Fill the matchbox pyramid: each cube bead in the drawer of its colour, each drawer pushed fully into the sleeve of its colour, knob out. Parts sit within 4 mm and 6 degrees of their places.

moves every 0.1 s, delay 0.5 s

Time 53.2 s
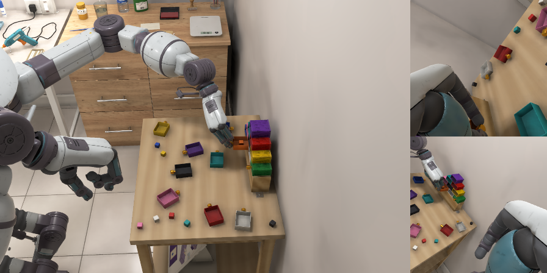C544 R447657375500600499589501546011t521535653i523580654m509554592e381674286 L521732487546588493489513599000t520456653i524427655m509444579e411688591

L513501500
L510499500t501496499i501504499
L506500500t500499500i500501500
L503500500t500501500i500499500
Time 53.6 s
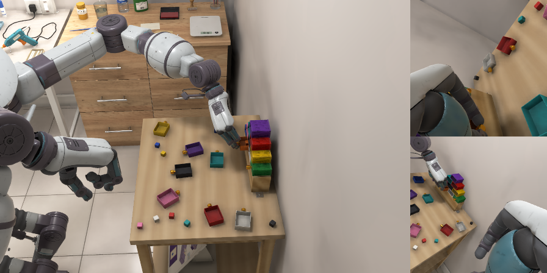C544 R447657375500600499589501546011t521535653i523580654m509554592e381674286 L528732487547588497487511599000t520456653i524427655m509444579e415686587

L501500500
Lt500501500i500499500
Lt500502500
Lt499505500i499496500
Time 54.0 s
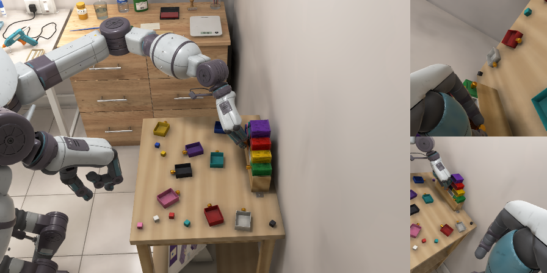C544 R447657375500600499589501546011t521535653i523580654m509554592e381674286 L533732487547588496487511599000t520456653i524427655m509444579e418687584

Lt500508500i499494500m500499504
Lt500508500m500501508
Lt501505500i499496500m500501505
Lt501501500i499497500m500501508
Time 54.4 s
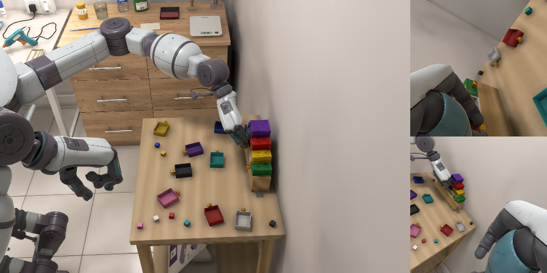C544 R447657375500600499589501546011t521535653i523580654m509554592e381674286 L533732487547588497487511599002t521457653i524426655m509444579e418687584

Lt500498500i499497500
Lt500498500m500501505
L498500500m500500502
L493499500i499498501m500500502
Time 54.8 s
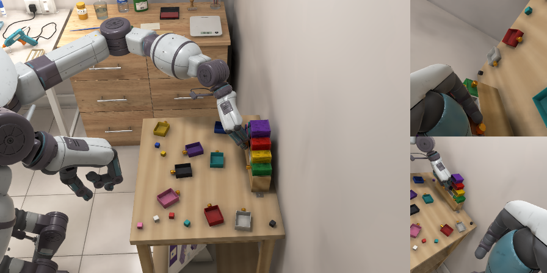C544 R447657375500600499589501546011t521535653i523580654m509554592e381674286 L533732487548588497487511599011t520465653i524421655m509444583e418687584

L484499497i500500501
L472499490500500502500i500502500e490490509
L463500481500501504500e492489507
L460501471500502506500e499491500
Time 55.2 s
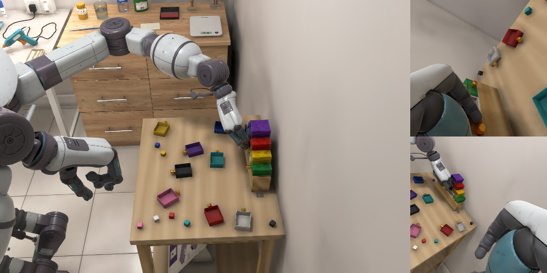C544 R447657375500600499589501546011t521535653i523580654m509554592e381674286 L533732487547588497487511599012t521465653i523419654m509446591e418687584

L460506465501502508500i500501500e504492495
L461505462501502508500e507490491
L460506462501503509500e509491489
L460506463501503509500e509492489
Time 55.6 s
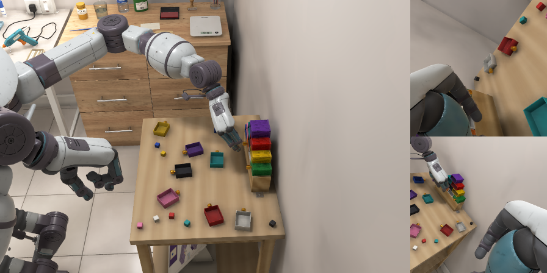C544 R447657375500600499589501546011t521535653i523580654m509554592e381674286 L527732485547588497487511599012t521464653i523418655m509446593e415685586

L460506463501502508500e511492486
L461506463501502508500e511492486
L461506463500502508500e512492484
L461507462500503508500e514494481
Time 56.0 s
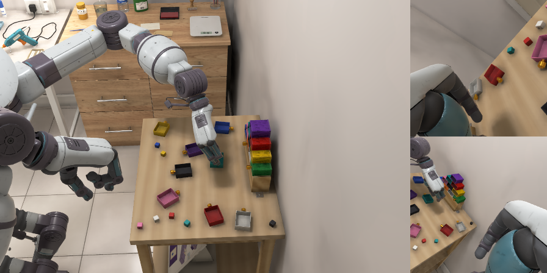C544 R447657375500600499589501546011t521535653i523580654m509554592e381674286 L507734469537593496489508599011t521464653i523419655m509446593e416681585

L460507462501503508500e515493479
L460506463501502508500e515491477
L460507463501502509500e516493475
L461507463501503509500
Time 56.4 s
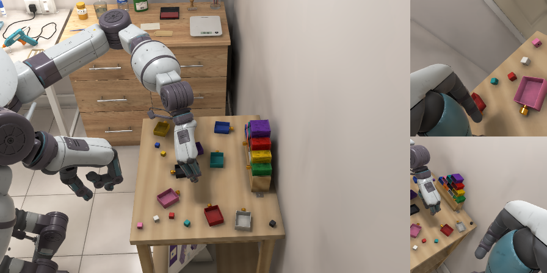C544 R447657375500600499589501546011t521535653i523580654m509554592e381674286 L492737455527596497491506599011t521464653i523419655m509446593e420677580

L462507464501503508500
L465507467501502507500e515497473
L470506472501501506500e512495477
L479503480501501504500
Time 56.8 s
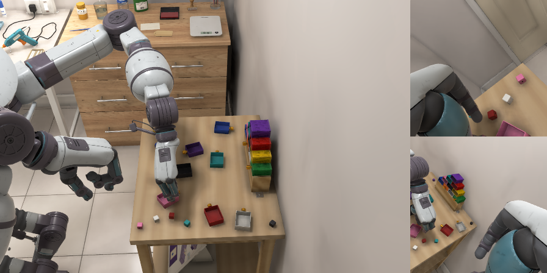C544 R447657375500600499589501546011t521535653i523580654m509554592e381674286 L473740437514599498494503600011t521464653i523420655m509446593e427674571

L488502489
hold
L500500500499500501500
hold
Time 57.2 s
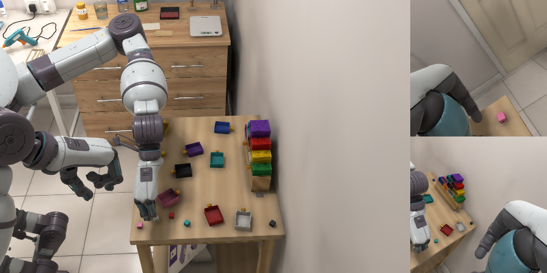C544 R447657375500600499589501546011t521535653i523580654m509554592e381674286 L457743422503600499497501600011t521464653i523420655m509446593e434672560

L500500500
L499502500
L498506500
L497510501500501500500
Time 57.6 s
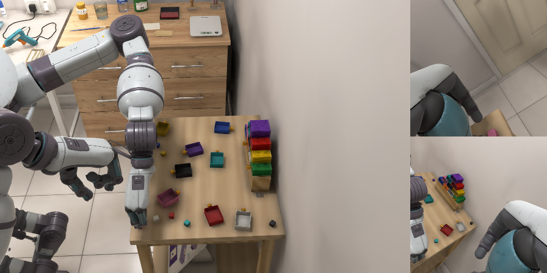C544 R447657375500600499589501546011t521535653i523580654m509554592e381674286 L452744418501600500497500600011t521464653i523420655m509446593e436671554

L497514501
L498515501t500498500i500503500e501503499
L499513500t500495500i501506500e501501499
L499509500e501501498
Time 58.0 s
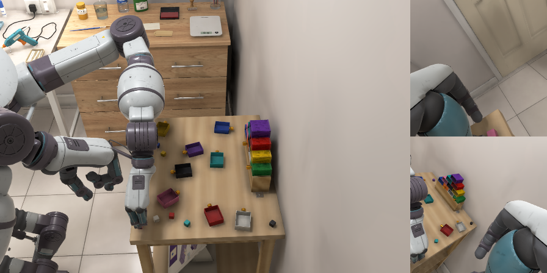C544 R447657375500600499589501546011t521535653i523580654m509554592e381674286 L452744418500600499497501600011t521464653i523420655m509446593e436672555

L499505500t500496500i501506500e501502498
L500500500t500496500i500505500e500502501
Lt500499500i500502500e500502501
Lt501496498i501504498m500500498
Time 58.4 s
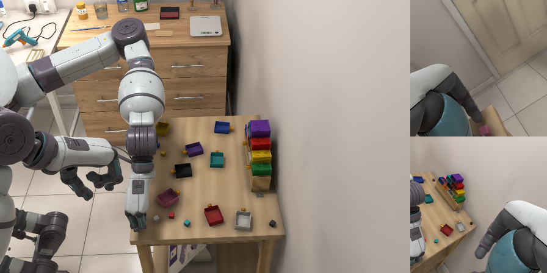C544 R447657375500600499589501546011t521535653i523580654m509554592e381674286 L451749418500600499498501600011t521464653i523420655m509446593e437674555

Lt501494498i501506498m500501496
Lt501493498i501507498
Lm500500496
Lm500500496
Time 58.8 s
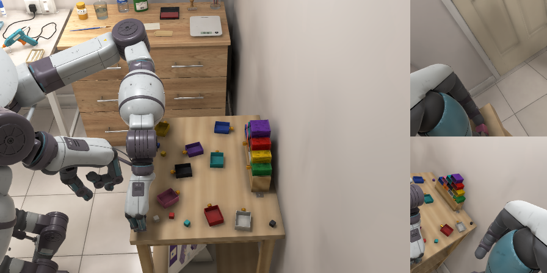C544 R447657375500600499589501546011t521535653i523580654m509554592e381674286 L451752418500600500498500600003t521460653i524426656m509446593e437674554

L500497500m500500496
L500491500m500500496
L501484501500498500500
L503478503500493500500m500499497
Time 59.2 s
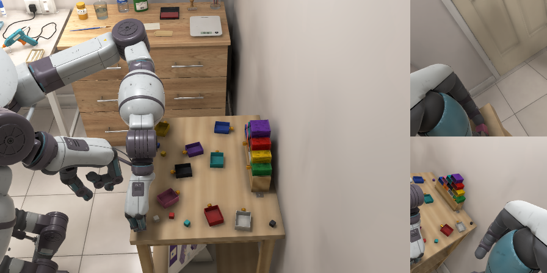C544 R447657375500600499589501546011t521535653i523580654m509554592e381674286 L451752418500600499498501600002t521459653i524427655m509446589e437675555

L506479507500486500500e490475507
L509486512501477500500e486467510
L512493516500470500500e486475512
L513496518500467500500e490493514
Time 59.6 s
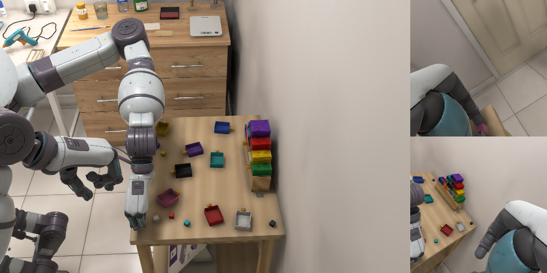C544 R447657375500600499589501546011t521535653i523580654m509554592e381674286 L451750418500600499498501600002t521459653i524427655m509446585e437674555

L515496519500465500500e493498512
L515499519500464500500e496497504
L515500519501463499500e498492499
L515501519501463499500e501493494
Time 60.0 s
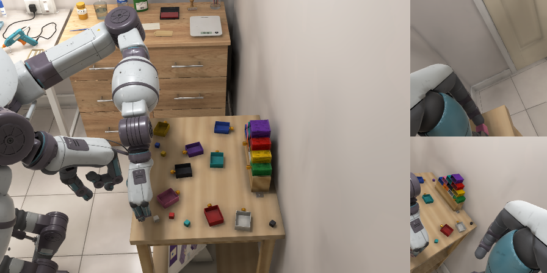C544 R447657375500600499589501546011t521535653i523580654m509554592e381674286 L454742422500600500473500596003t521459653i524427655m509445582e433664557

L515502519501463499500e504494488
L515504519501463499500e506493486
L514505519501464500500e507493482
L513505516501468500500
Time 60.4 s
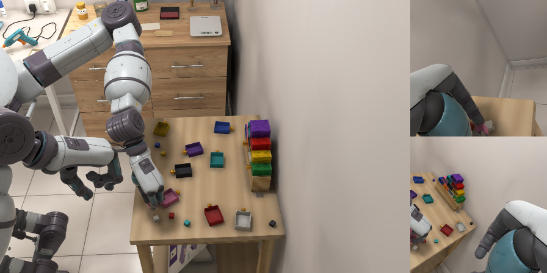C544 R447657375500600499589501546011t521535653i523580654m509554592e381674286 L460741430499600499429500570003t521459653i524427655m509445582e429662562

L510505513502474500500
L507504509502482499500
L504502505502489499500
L502501502501495500500
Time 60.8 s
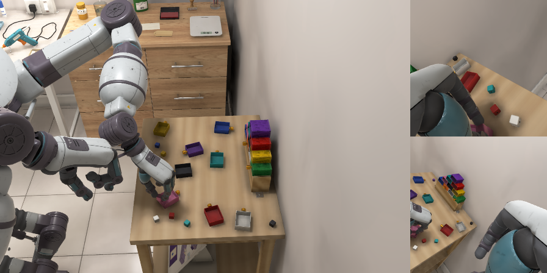C544 R447657375500600499589501546011t521535653i523580654m509554592e381674286 L466742437499600499405500530003t521459653i524427655m509445582e430660559

hold
hold
L499504500
L500507500
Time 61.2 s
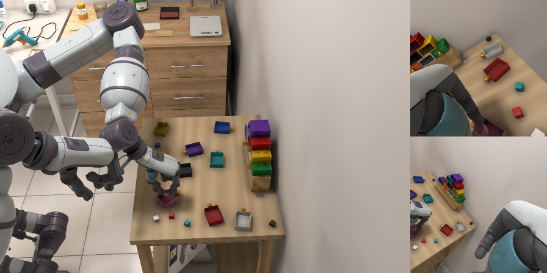C544 R447657375500600499589501546011t521535653i523580654m509554592e381674286 L470743444500600499401500490003t521459653i524427655m509445582e433659554

L500510500e502502497
L501511500t501495499i501505499m500500499
L500510500t500498500i500502500
L500508501t500501500i500499500m500500501
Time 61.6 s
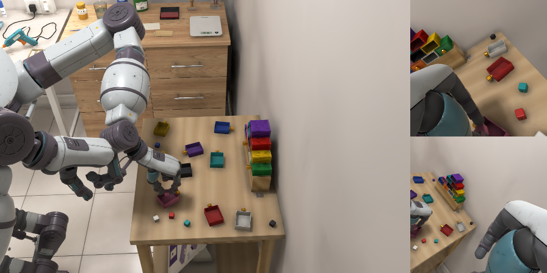C544 R447657375500600499589501546011t521535653i523580654m509554592e381674286 L471744444500600500401500487003t521459653i524427655m509445582e434659552

L500504501m500500501
Lt500501500
Lt500501500i500499500
Lt500502500i499498500
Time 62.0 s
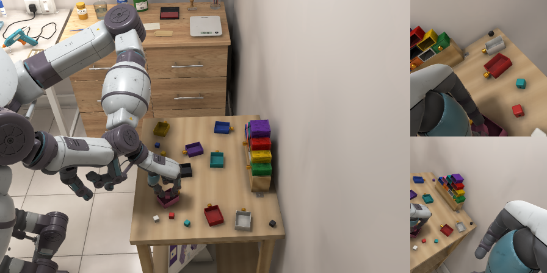C544 R447657375500600499589501546011t521535653i523580654m509554592e381674286 L471748444500600500401500487003t521459653i524427655m509445581e434660552

Lt500502500
Li500498500
hold
Li500498500
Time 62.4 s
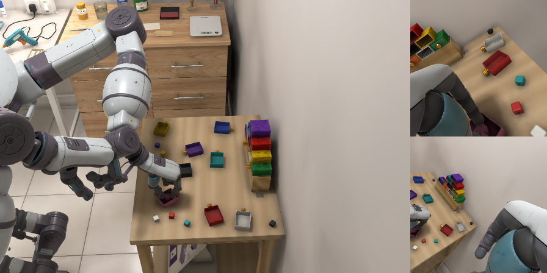C544 R447657375500600499589501546011t521535653i523580654m509554592e381674286 L471749444500600500401500487005t521461653i524426655m509445582e435662552

Lt501502500
Li499497500
Lt500500501i499500500m500501511
L500501499501499501500t500497500i500503500
L499501499501498501500t500496500
L499501499500497500500t500495500
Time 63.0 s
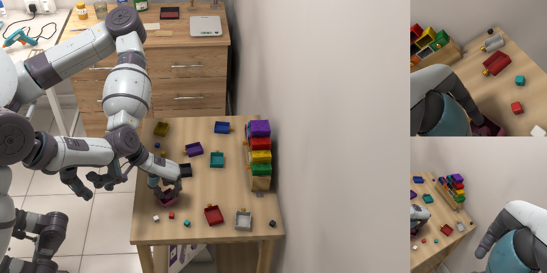C544 R447657375500600499589501546011t521535653i523580654m509554592e381674286 L471749444500600500401500487006t521462653i524425655m509445582e435662552

L498501500500496500500t500499500m500499499
L499500500500497500500m500500498
L500500500500497500500t500499500i500502500m500500497
L500500500500490500500e504498488
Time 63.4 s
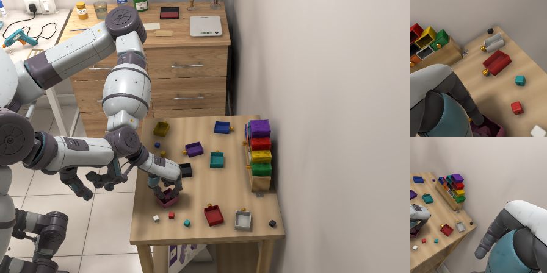C544 R447657375500600499589501546011t521535653i523580654m509554592e381674286 L471749444500600500401500487005t522461653i524425655m509446588e435661551

L499500500500479500500
L500500500500468500500t500498500e512499467
L500501500501462500500i500502500
L500500500501465500500e511500465
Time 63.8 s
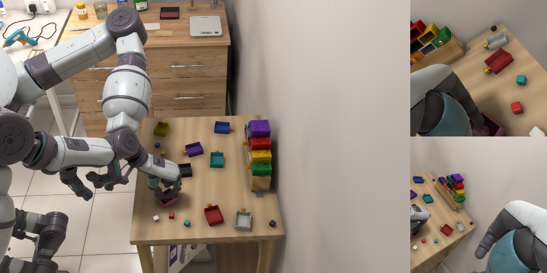C544 R447657375500600499589501546011t521535653i523580654m509554592e381674286 L470750444499600500402499482001t522458653i524427655m509446592e436662550

L500500500501472500500t500498499m500500499
L500500500501484500500
hold
Lt500500501m500500501
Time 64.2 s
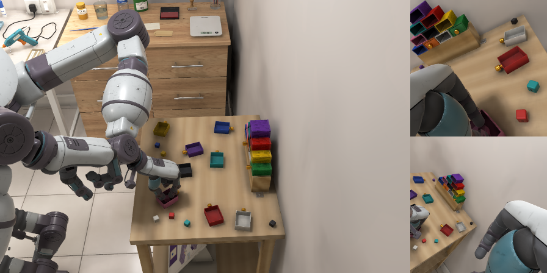C544 R447657375500600499589501546011t521535653i523580654m509554592e381674286 L470749444499600499410499456000t522457653i524428655m509446590e439661542

hold
hold
L501501501500503500500t500499499i500500499m500500501
L501501501500506500500t500499499
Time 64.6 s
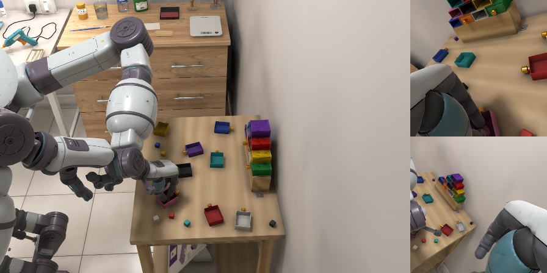C544 R447657374500600499589501546011t521535653i523580654m509554592e381674286 L470749444499600499435499424000t522456653i524429655m509446589e443662532

L501500501500505500500
Li500501500
L500500500t500498499
Lt500498500m500500499
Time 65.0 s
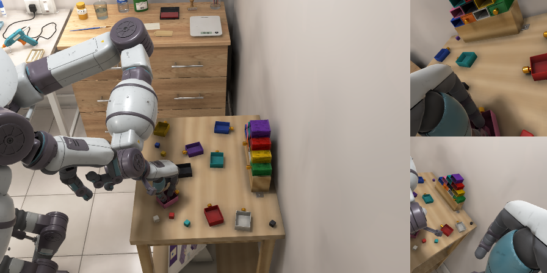C544 R447657375500600499589501546011t521535653i523580654m509554592e381674286 L470749444499600500435499424000t521457654i524429655m509446590e443662532

L500500500t500499500
L500495500t500501500m499500500
L500489499m500500501
L498483495500502500500t500502500i500498500
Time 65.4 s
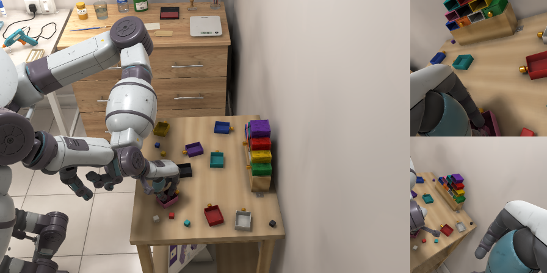C544 R447657375500600499589501546011t521535653i523580654m509554592e381674286 L470749444499600500431499428000t521456653i524429654m509446591e442662533

L495481489500504500500t500506500i499494500m500500502
L490486479500508500500t500508500i499490500e500490486
L486495470500511500500e502491479
L485502467500513500500m500500501
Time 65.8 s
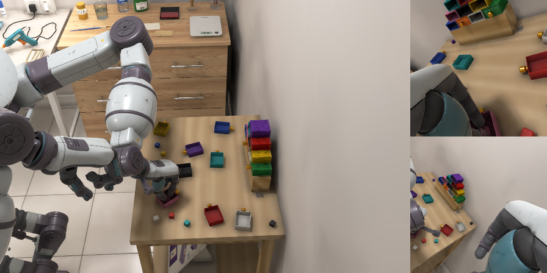C544 R447657375500600499589501546011t521535653i523580654m509554592e381674286 L470749444499600500431499428000t521455653i524429655m509446590e442662533

L486506470500512500500
L490505478500509500500
L494504487499505500500
L497502494
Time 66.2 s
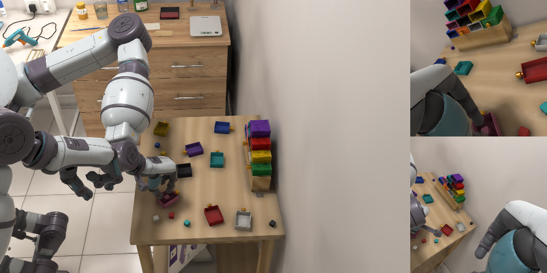C544 R447657375500600499589501546011t521535653i523580654m509554592e381674286 L468742440499600500426499432005t521461653i524424655m509446592e441658531

hold
hold
hold
L501504499
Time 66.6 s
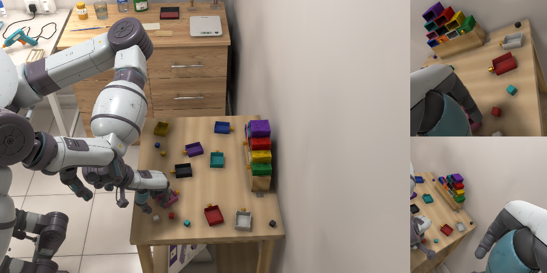C544 R447657374500600499589501546011t521535653i523580654m509554592e381675286 L463743428499600500417500445011t521464653i523419655m509446593e443658522

L502509498
L502514497
L502516497t500499500i500501500e503506494
L501514499t500496500i500504500
L500510500500500499500t500492500i501507500
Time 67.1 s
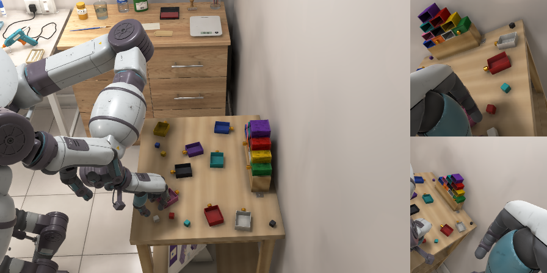C544 R447657375500600499589501546011t521535653i523580654m509554592e381675286 L462744426499600500415499447011t521464653i523419655m509446593e444658521

L500506500t500499500i499500500
Lt500497499i500503499m500500498
Lt501496499i501505499m500501496
Li501506499
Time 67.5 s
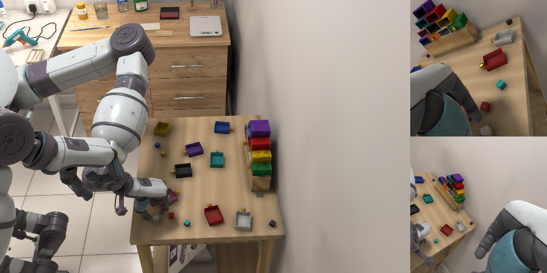C544 R447657375500600499589501546011t521535653i523580654m509554592e381674286 L463749424499600500415499447011t521464653i523420655m509446593e445661519

Lm500500496
Lt500496499m500500496
Lm500500496
Lm500500496
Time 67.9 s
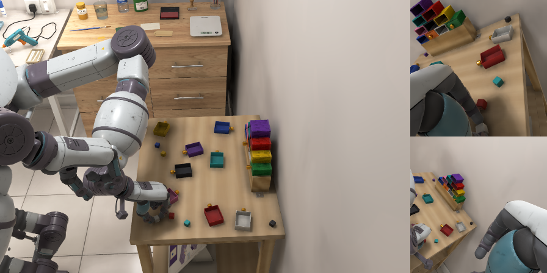C544 R447657375500600499589501546011t521535653i523580654m509554592e381674286 L463752424500600500415500447005t521460653i524423654m509446593e446662519

L500499500m500500496
L500493500
L501485500500501500500m500499498
L506480500500505500500
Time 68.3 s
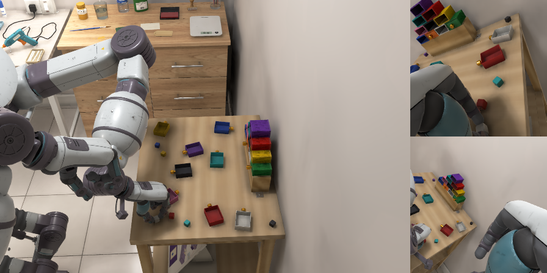C544 R447657375500600499589501546011t521535653i523580654m509554592e381674286 L463752424500600500415500447002t522459653i524426654m509446587e446662519

L514479499500510500500
L526484499500518500500e493491519
L537491498500525500500e494498526
L547496498500531500500e495506531
